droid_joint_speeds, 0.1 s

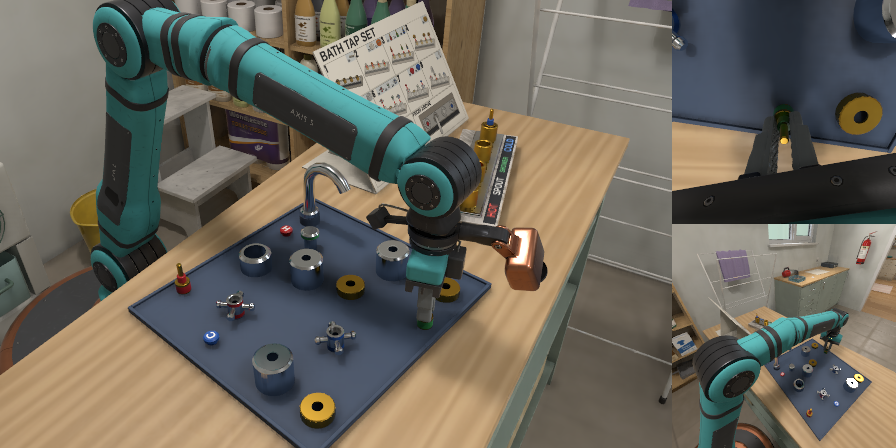R joints 34 16 88 0 77 -17, 680 -424 40, 0 0 -100, 30 95 0, 13. Base. Camera 567 -1078 652, -2 82 -58, 100 2 -1

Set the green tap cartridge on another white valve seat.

[-0.09, -0.05, -0.14, 0.00, 0.19, 0.09, 1.00, 0.000, 0.000, 0.00]
